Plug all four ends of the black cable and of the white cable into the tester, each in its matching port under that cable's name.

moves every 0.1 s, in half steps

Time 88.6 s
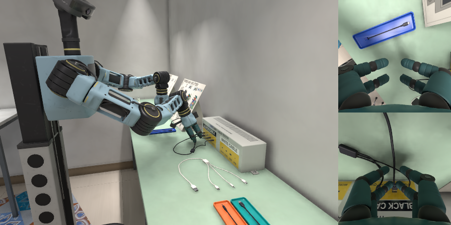C515 R530601508539591508478500598020t519482631i519518631m481509629r481490630e477555434 L489584538500600500599500489021t519518609i519482609m481482609r481518609e432541587

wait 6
R499498497
hold
R504498497
R505498498
R508498498
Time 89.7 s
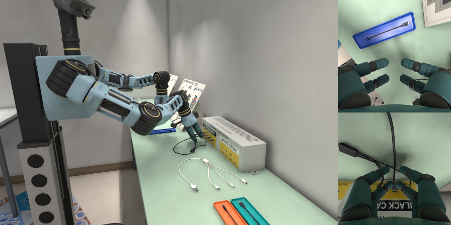C515 R531601508539591508478500598020t519482631i519518631m481509629r481490630e477554434 L489584538500600500599500489021t519518609i519482609m481482609r481518609e431541587

R510498499
R510498499
R512498500
R511498501
R513498501
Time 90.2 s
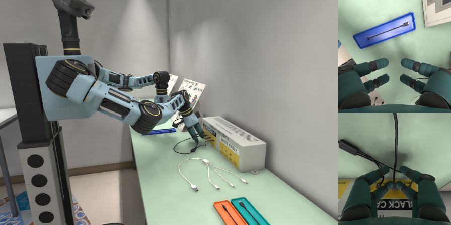C515 R533601509539592509478500598020t519482631i519518631m481510629r481490630e477553435 L488584538500600500599500489021t519518609i519482609m481482609r481518609e431541587

R513500501
R513500501
R515500502
R518500501
hold
